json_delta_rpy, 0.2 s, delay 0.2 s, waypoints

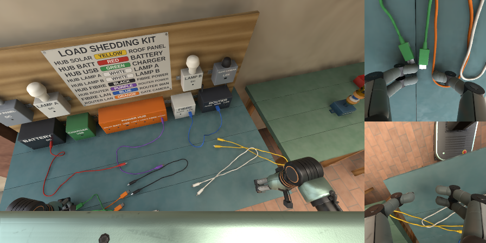R 265 -338 78, 0 0 -100, 0 100 0, 37, tips 0 -27 130, 12 26 131, -12 26 131. L 168 453 1, 0 0 -100, -97 -25 0, 25, tips 0 21 128, 12 -21 131, -12 -21 130. Base. Head 0 58. Camera 119 1 817, 52 0 -85, 0 -100 0

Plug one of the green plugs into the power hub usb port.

{"right": {"position": {"x": 0.3, "y": -0.4, "z": -0.2}, "rotation": {"roll": 0.2, "pitch": 0.0, "yaw": 0.0}, "thumb": {"thumb_x": 0.0, "thumb_y": -0.8, "thumb_z": 0.0}, "index": {"index_x": 0.0, "index_y": -0.1, "index_z": 0.0}, "middle": {"middle_x": 0.0, "middle_y": 0.5, "middle_z": -0.1}}, "left": {"position": {"x": 5.0, "y": -30.0, "z": 0.0}, "rotation": {"roll": 0.1, "pitch": 0.3, "yaw": 2.0}, "grip": 0.21, "thumb": {"thumb_x": 0.0, "thumb_y": 1.7, "thumb_z": 1.8}, "index": {"index_x": 0.0, "index_y": -0.2, "index_z": -0.2}, "middle": {"middle_x": 0.0, "middle_y": -0.2, "middle_z": -0.4}}, "base": {"forward": 0.0, "left": -0.5, "turn_left": 0.0}, "head": {"pan": -0.1, "tilt": -0.1}}
